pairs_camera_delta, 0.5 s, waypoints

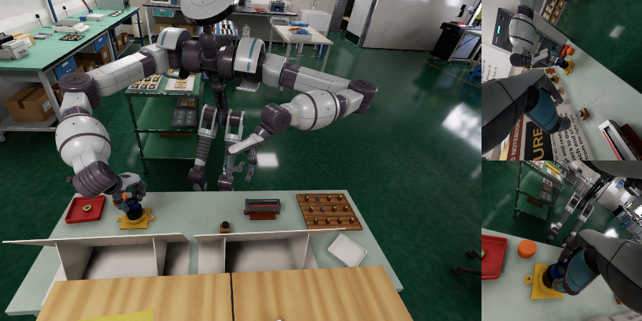R -409 153 927, -7 78 63, 30 -58 76, 41, tips 21 25 153, 30 87 154, 6 87 154. L -5 61 914, -4 97 22, 99 2 11, 23, tips 22 -28 154, 22 -88 155, 9 -54 92. Camera 826, 7 -78 -62

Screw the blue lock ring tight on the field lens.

R: position x=+1 y=-2 z=+1 rotation rx=-4.2 ry=+49.4 rz=+39.4 grip=-17 thumb thumb_x=+2 thumb_y=+25 thumb_z=-6 index index_x=+0 index_y=-18 index_z=-4 middle middle_x=+1 middle_y=-9 middle_z=-2 | L: position x=-1 y=-1 z=+0 rotation rx=-0.1 ry=+0.0 rz=-0.1 grip=+1 thumb thumb_x=+1 thumb_y=-1 thumb_z=+0 index index_x=+0 index_y=+0 index_z=+0 middle middle_x=+0 middle_y=+0 middle_z=+0
